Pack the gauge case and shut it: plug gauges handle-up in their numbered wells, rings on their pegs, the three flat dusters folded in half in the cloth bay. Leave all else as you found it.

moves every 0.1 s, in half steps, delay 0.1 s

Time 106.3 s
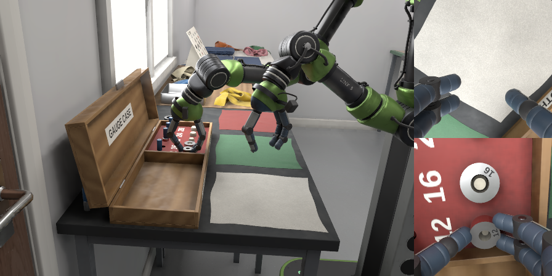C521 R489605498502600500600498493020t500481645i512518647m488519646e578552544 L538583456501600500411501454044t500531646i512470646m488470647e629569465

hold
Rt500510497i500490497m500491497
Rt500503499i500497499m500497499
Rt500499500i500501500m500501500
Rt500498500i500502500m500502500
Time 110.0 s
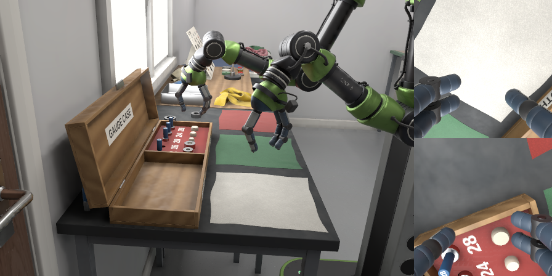C521 R491594563501600499593499464055t500464645i512536647m488536646e588563569 L539583456501600500411501454044t500531646i512470646m488470647e629569465

R508500626501518502500
R508500624501518502500
R507498620500516500500
R507498614502516499500
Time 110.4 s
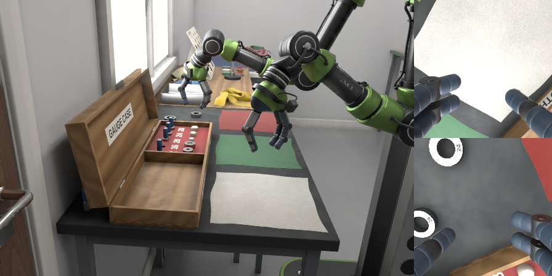C521 R491594583500600499589499455055t500464645i512536647m488536646e590563575 L539583456501600500411501454044t500531646i512470646m488470647e629569465

R507500597502516499500
R507502581502514501500
R505512565502510501500
R504522553
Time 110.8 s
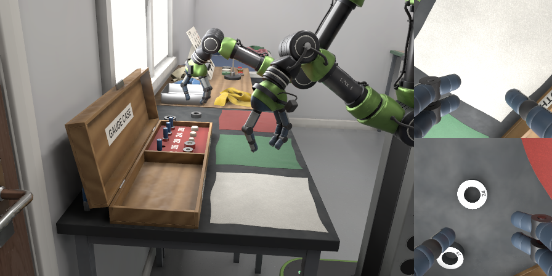C521 R492595600500600500585500447055t500464645i512536647m488536646e589563580 L538583457501600500411501454044t500531646i512470646m488470647e629569465

R503536534
R503546520
R503548510500500500500
R503544503
